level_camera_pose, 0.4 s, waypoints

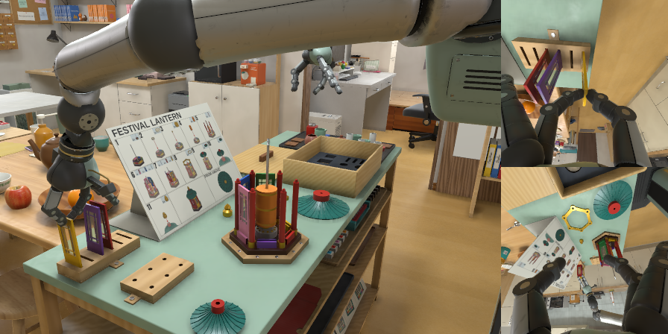R 170 183 1249, -32 87 -38, 75 -1 -66, 59, tips 0 -39 145, 23 102 130, 0 37 146, -23 102 129. L -359 368 732, -30 94 16, -49 -1 -87, 0, tips 0 11 144, 23 -101 131, 0 -6 146, -23 -100 132. Base. Camera 1310, 0 33 94, 100 -1 0
R543546562468587462575499434059t500500500i500500500m500500500r500500500 L410592433470594516451499413000t500500500i500500500m500500500r500500500 B500500500

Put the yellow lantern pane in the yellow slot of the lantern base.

Rr500500501 L410591433470594516451499413000t500483491i500511508m500526485r500510508
